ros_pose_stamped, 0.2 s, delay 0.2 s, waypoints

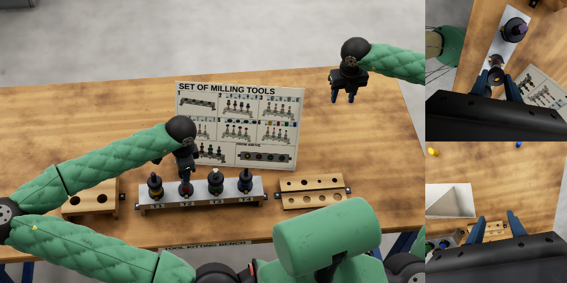R 721 -203 1052, 0 0 -100, 8 -100 0, 47. L 503 313 997, -1 0 -100, 97 22 -1, 36. Base. Camera -387 272 2426, 57 -3 -82, -5 -100 0
right_pose: {position: {x: 0.7210, y: -0.2027, z: 1.0516}, orientation: {x: -0.999, y: -0.040, z: -0.002, w: 0.000}}
right_gripper: {position: 0.0471}
left_pose: {position: {x: 0.5026, y: 0.3130, z: 0.9974}, orientation: {x: -0.623, y: -0.782, z: 0.003, w: 0.001}}
left_gripper: {position: 0.0363}
base: {forward: 0.0000, left: 0.0000, turn_left: 0.000}

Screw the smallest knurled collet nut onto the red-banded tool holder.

right_pose: {position: {x: 0.7208, y: -0.2030, z: 1.0515}, orientation: {x: -0.999, y: -0.040, z: -0.002, w: 0.000}}
right_gripper: {position: 0.0466}
left_pose: {position: {x: 0.5026, y: 0.3130, z: 0.9874}, orientation: {x: -0.623, y: -0.782, z: 0.003, w: 0.001}}
left_gripper: {position: 0.0000}
base: {forward: -0.0003, left: 0.0000, turn_left: 0.000}
